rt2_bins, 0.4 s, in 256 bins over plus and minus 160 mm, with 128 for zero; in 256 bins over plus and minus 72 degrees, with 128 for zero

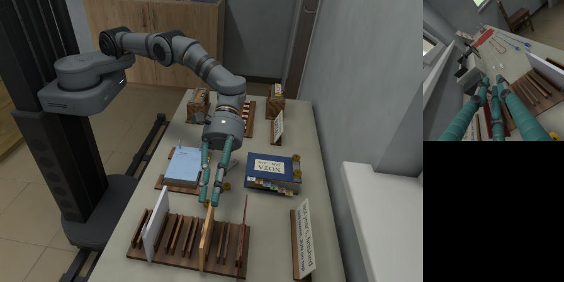R 603 -425 173, -3 -90 -43, -100 1 4, 21. Base. Camera 664 -827 655, -12 77 -62, 99 17 2

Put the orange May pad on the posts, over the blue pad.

0 128 115 125 128 125 127 213 128 128 128
